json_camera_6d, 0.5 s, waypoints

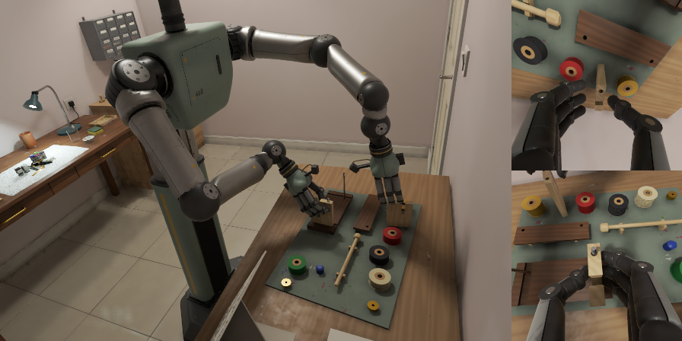R 210 118 1079, 66 75 3, -52 48 -71, 11, tips 0 -16 145, 23 13 146, 0 13 146, -23 13 146. L 406 72 1016, 36 84 42, 29 -52 80, 32, tips 0 26 145, 23 -24 146, 0 -24 146, -23 -24 146. Base. Camera 762, -15 -85 -51
{"right": {"position": [0.210, 0.118, 1.079], "rotation": [0.548, -0.450, -0.705, -0.517, 0.479, -0.709], "gripper": 0.011, "thumb": [0.000, -0.016, 0.145], "index": [0.023, 0.013, 0.146], "middle": [0.000, 0.013, 0.146], "ring": [-0.023, 0.013, 0.146]}, "left": {"position": [0.406, 0.072, 1.016], "rotation": [-0.889, 0.165, 0.427, 0.288, -0.523, 0.802], "gripper": 0.032, "thumb": [0.000, 0.026, 0.145], "index": [0.023, -0.024, 0.146], "middle": [0.000, -0.024, 0.146], "ring": [-0.023, -0.024, 0.146]}, "base": [0.000, 0.000, 0.000]}

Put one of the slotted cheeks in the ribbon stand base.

{"right": {"position": [0.211, 0.121, 1.082], "rotation": [0.550, -0.450, -0.704, -0.508, 0.489, -0.709], "gripper": 0.000, "thumb": [0.000, -0.009, 0.143], "index": [0.023, 0.009, 0.145], "middle": [0.000, 0.008, 0.144], "ring": [-0.023, 0.009, 0.145]}, "left": {"position": [0.405, 0.072, 1.016], "rotation": [-0.889, 0.165, 0.427, 0.288, -0.523, 0.802], "gripper": 0.032, "thumb": [0.000, 0.025, 0.145], "index": [0.023, -0.024, 0.147], "middle": [0.000, -0.024, 0.147], "ring": [-0.023, -0.024, 0.147]}, "base": [0.000, 0.000, 0.000]}
